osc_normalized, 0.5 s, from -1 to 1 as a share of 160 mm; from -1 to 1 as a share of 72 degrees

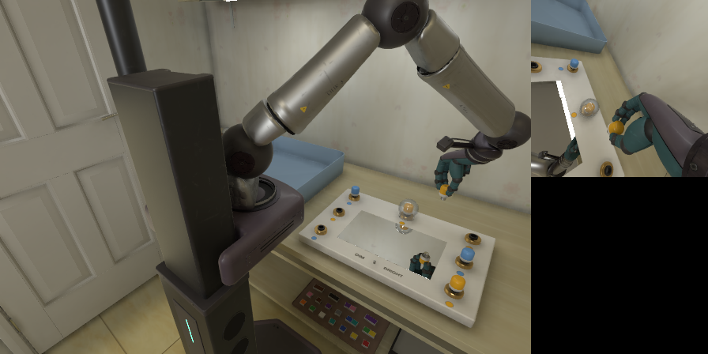R 496 -315 170, 0 -1 -100, 78 62 -1, 18, tips 15 28 124, 24 61 125, 6 62 125, -10 43 56, -22 41 51. Base. Camera -311 -392 606, 64 59 -49, 65 -75 -5

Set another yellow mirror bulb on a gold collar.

[-0.002, -0.024, -0.009, 0.005, -0.001, 0.000, 0.93, 0.000, 0.000, 0.000, 0.000, 0.000, 0.000, 0.000, 0.000, 0.000, 0.000, 0.000, 0.000, 0.000, 0.000, 0.000, 0.031, -0.580, -0.001]
